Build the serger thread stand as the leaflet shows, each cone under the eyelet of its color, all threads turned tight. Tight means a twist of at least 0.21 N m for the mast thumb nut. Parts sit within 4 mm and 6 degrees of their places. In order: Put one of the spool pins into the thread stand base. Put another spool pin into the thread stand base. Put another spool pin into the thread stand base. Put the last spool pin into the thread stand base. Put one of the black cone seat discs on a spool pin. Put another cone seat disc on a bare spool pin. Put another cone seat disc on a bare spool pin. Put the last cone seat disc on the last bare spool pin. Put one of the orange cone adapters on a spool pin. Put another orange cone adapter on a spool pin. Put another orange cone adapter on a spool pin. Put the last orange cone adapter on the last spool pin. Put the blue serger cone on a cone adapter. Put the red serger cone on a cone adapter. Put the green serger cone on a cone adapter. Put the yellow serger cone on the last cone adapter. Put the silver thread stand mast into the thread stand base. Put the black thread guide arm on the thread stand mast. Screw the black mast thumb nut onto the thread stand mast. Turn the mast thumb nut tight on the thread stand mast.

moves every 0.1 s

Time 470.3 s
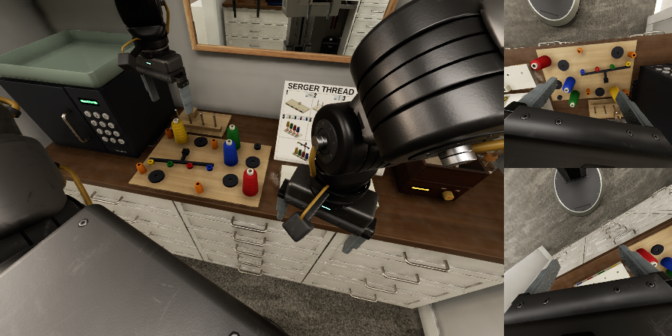C549 R530590293500600500413500550110e585495275 L450578374500600500413500550110e408492329 E530549

hold
hold
L498503500
L495508500499499499500
L490514499499497498500
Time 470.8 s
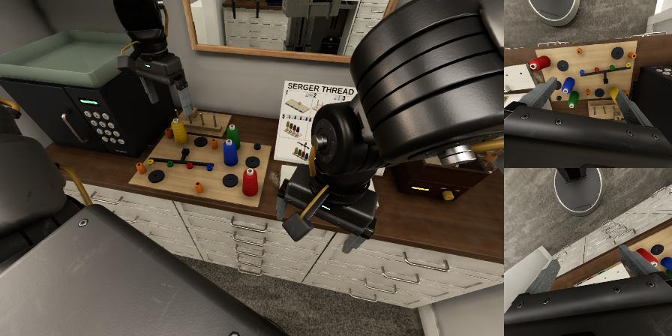C548 R530590293500600500413500550110e585495275 L449579374500600500413500550110e407493329 E530549

L487519498498496498500
L484525497498496498500e480522505
L481532496497495497500e475529505
L479537493496494496500e471534504
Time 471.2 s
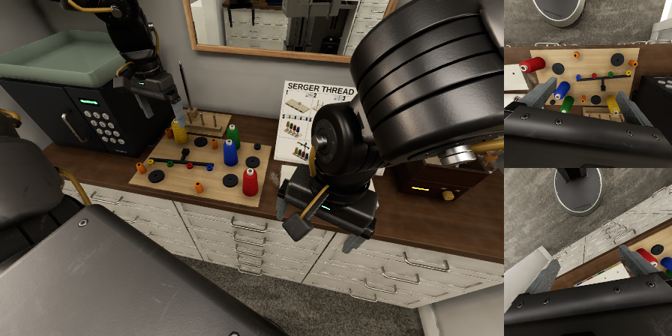C548 R530590293500600500413500550110e585495275 L442591373505600496410506543110e399501331 E530549

L478543489496494496500e470538502
L478549485495493496500e468543500
L479553481495493496500e468548498
L481557476494492496500e468553495
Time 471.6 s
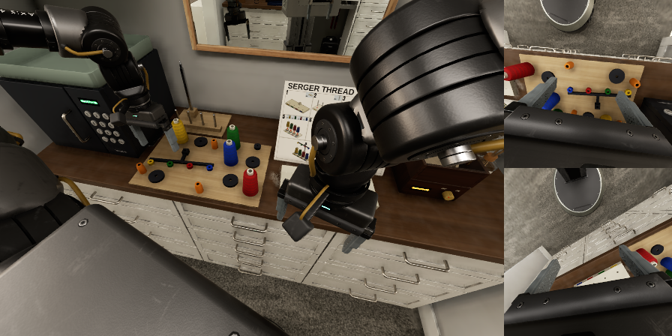C549 R530590293500600500413500550110e585495275 L434608367511599490407513535110e387519331 E530549

L484560469493492495500e469558491
L488563463493492495500e470562486
L492564458493492495500e473564482
L497563453492493495500e477565477
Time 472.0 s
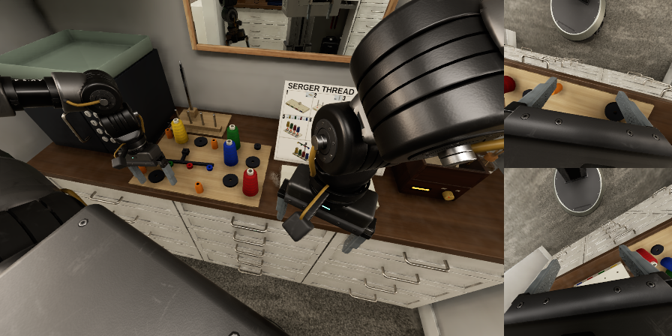C549 R530590293500600500413500550110e585495275 L428637351520596481405524520110e375544326 E530549

L503562447492493495500e481567474
L510558444492493495500e486568470
L515555440491493495500e490566466
L520550438492494494500e495563463
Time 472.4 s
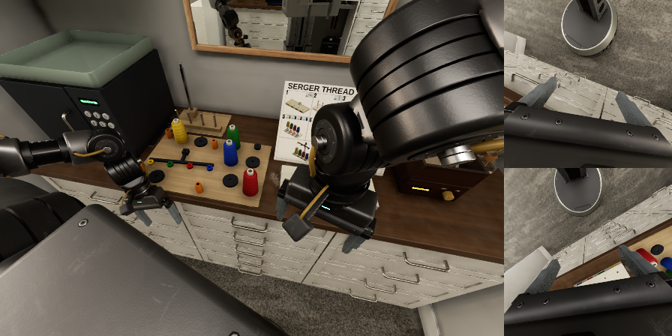C549 R530590293500600500413500550110e585495275 L433661327530591472406533508110e369571314 E530549

L525544437492494494500e499560460
L529537439492494494500e504557459
L532531440493495495500e508553459
L535526443493495495500e511548459
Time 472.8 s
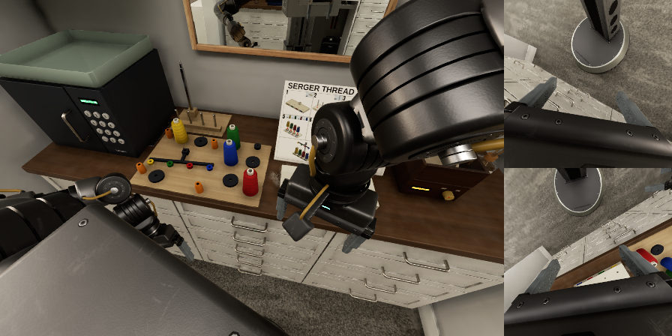C549 R530590293500600500413500550110e585495275 L445676303539585466409541497110e370594297 E530549

L536520446494496495500e513542460
L535515451494496495500e515537461
L533511456495496495500e515531464
L531507462495497495500e515526468
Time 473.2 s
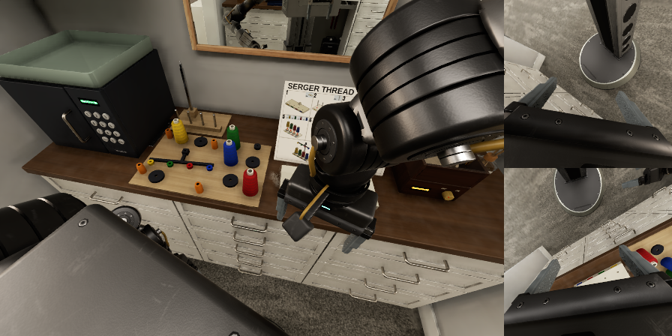C548 R530590293500600500413500550110e585495275 L457682285546580462412546489110e376610282 E530549

L528504467496498496500e515522473
L525502473497498497500e513518477
L520501479498498497500e510513481
L515500485498498498500e508510486
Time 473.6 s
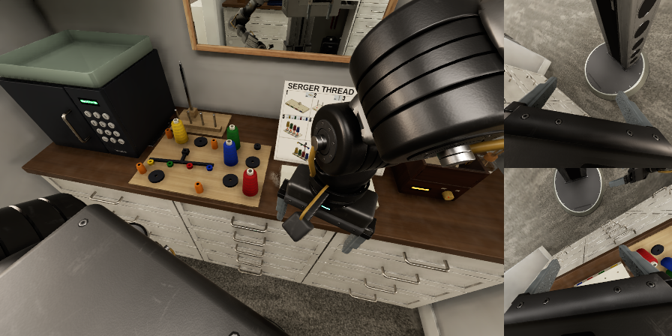C548 R530590293500600500413500550110e585495275 L468683273552575460415550484110e381618272 E530549

L509500491e506506491
L504499496
L501499499
hold
L500500500
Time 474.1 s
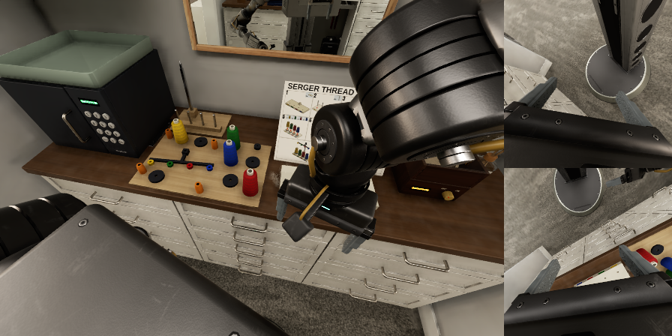C549 R530590293500600500413500550110e585495275 L470683271553575459415550483110e383620269 E530549

hold
E497500
E481503
E452508
E418514
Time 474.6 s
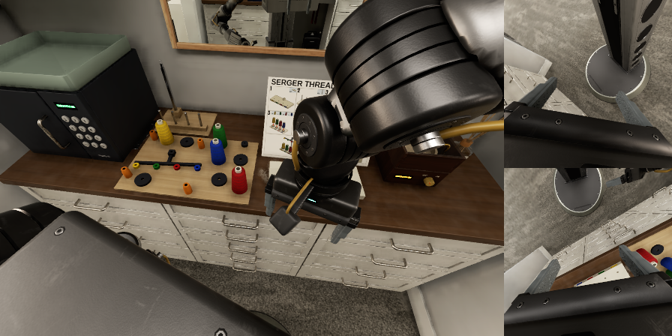C550 R523590296500600500408500539110e579495285 L466682267557575466418550473110e379619255 E523550

E388519
E372521
E370521
E383519
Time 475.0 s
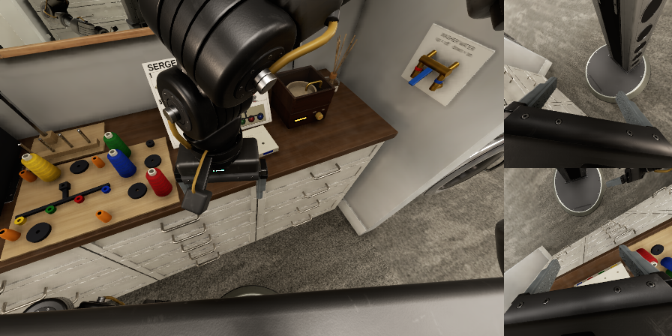C555 R487588298500600500401500487110e541493318 L453681244566575500443550435110e384618190 E492555

E410515
E446509
hold
hold
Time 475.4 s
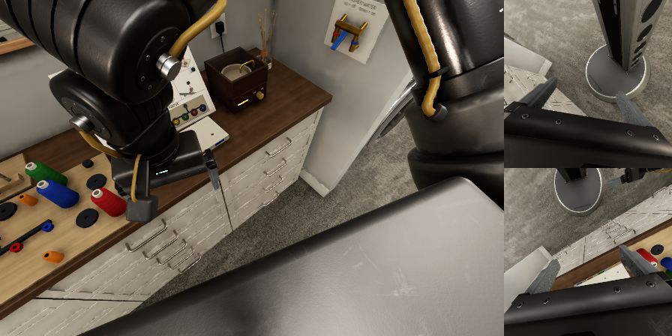C557 R472587292500600500407500463110e519492325 L452680232564575516461550423110e399617163 E478557

hold
hold
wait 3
B500500503
B500500508
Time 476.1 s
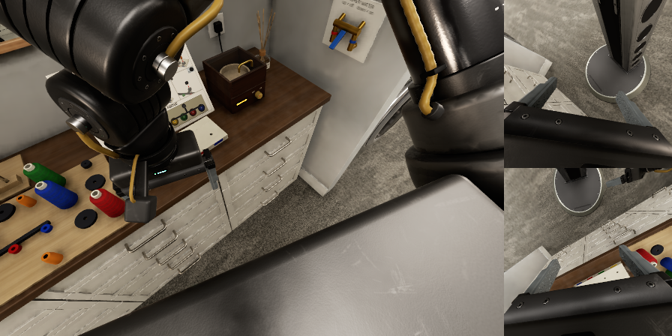C557 R471587292500600500407500462110e519492325 L451680232564575516461550423110e399617162 E478557

B500500515
B500500520
B500500526
B500500532
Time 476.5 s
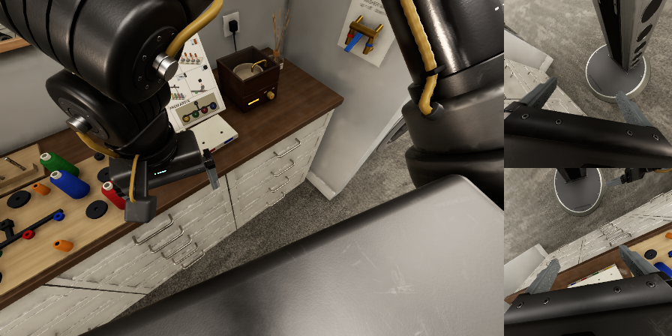C557 R471587292500600500407500462110e519492325 L452680232564575516461550423110e399617162 E478557

B500500537
B500500542
L500500499 B500500547
B500500553
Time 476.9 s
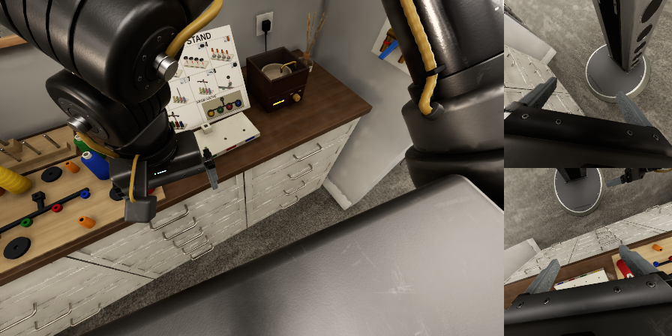C557 R471587292500600500407500462110e521492325 L451680232564575516461550423110e398617164 E478557

B500500557
B500500560
R500500499 B500500565
B500500568
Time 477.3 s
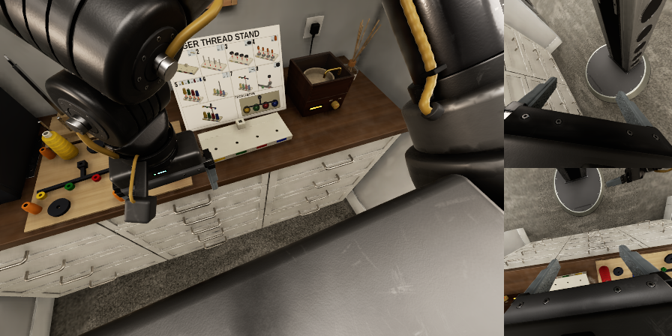C557 R471587292500600500407500462110e522492325 L451680232564575516461550423110e397617165 E478557

B500500572
B500500575
B500500578
B500500580
